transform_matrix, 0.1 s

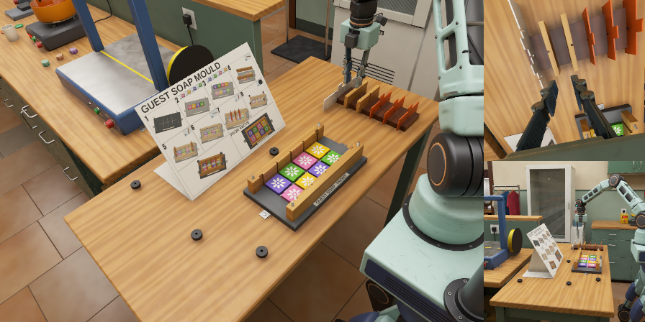R 476 -373 131, 0 0 -100, -100 0 0, 29. Base. Camera -33 522 774, 56 -44 -70, -69 -72 -10
matrix: 0.003 -1.000 -0.001 0.476 -1.000 -0.003 -0.001 -0.373 0.001 0.001 -1.000 0.131; gripper: 0.029
base: 0.000 0.000 0.000

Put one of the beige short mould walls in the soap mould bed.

matrix: 0.004 -1.000 0.000 0.483 -1.000 -0.004 -0.001 -0.403 0.001 0.000 -1.000 0.122
